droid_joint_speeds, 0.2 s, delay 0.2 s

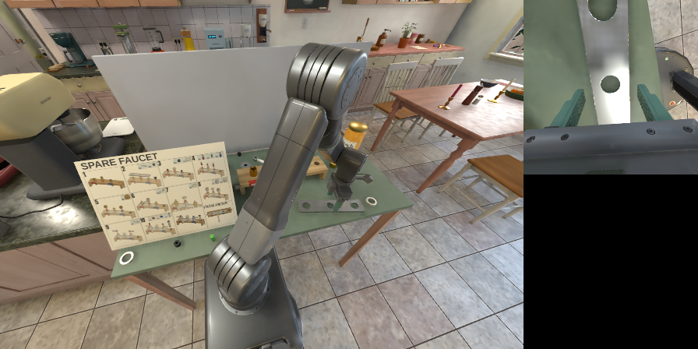R joints 56 40 94 0 46 -133, 267 -422 48, 0 0 -100, -97 23 0, 72. Torso joints 540. Base. Head -14 46. Camera -91 -21 662, 68 -16 -72, -24 -97 0

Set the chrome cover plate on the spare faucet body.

[0.00, 0.09, 0.02, 0.00, -0.10, 0.00, 0.35, 0.000, 0.000, 0.000, 0.00, 0.00, 0.00]
